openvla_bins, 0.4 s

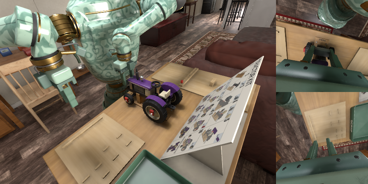R -212 26 430, 11 78 61, 76 33 -56, 29. L -50 -62 718, 9 78 62, 64 -52 56, 47. Base. Camera 498, -9 -78 -61

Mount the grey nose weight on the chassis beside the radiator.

128 128 128 128 128 128 67 131 131 127 127 129 127 86 128 128 128
